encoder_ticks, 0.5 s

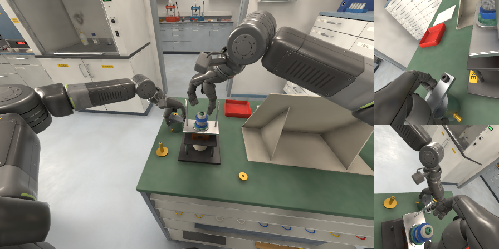R joints 108 12 -77 86 88 -72 22, 482 101 214, 0 0 -100, 57 82 0, 53, tips 15 13 124, 23 81 125, 7 81 125, -10 40 66, -21 39 59. L joints 109 53 -110 91 99 -45 -2, 571 238 52, 0 0 -100, -79 61 0, 55, tips 14 -11 124, 24 -82 125, 6 -82 126, -10 -42 56, -22 -42 51. Torso joints 246. Base. Head 18 37. Camera 118 28 462, 71 24 -66, 30 -95 -2
3275,2184,1173,3026,3053,1230,2298,53,15,13,124,23,81,125,7,81,125,-10,40,66,-21,39,59,3289,2650,801,3087,3178,1539,2025,55,14,-11,124,24,-82,125,6,-82,126,-10,-42,56,-22,-42,51,246,0,0,2048,2249,2465

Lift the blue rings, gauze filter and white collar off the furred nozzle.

3213,2205,1123,3084,2988,1295,2332,54,15,12,124,24,81,125,7,82,125,-10,40,67,-21,39,59,3322,2650,828,3082,3200,1485,2023,71,14,-4,125,24,-90,125,6,-90,126,-10,-41,64,-22,-40,56,247,0,0,2048,2248,2465
